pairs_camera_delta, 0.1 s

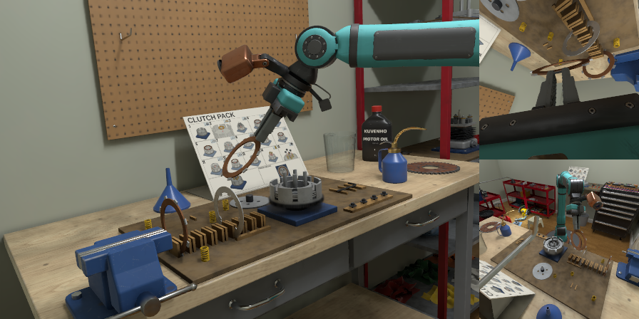R 49 -57 912, -51 78 36, 14 48 -86, 11. Camera 361, -8 -98 -19

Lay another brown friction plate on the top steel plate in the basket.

position x=+56 y=+13 z=+38 rotation rx=-5.5 ry=+1.6 rz=+12.8 grip=-11
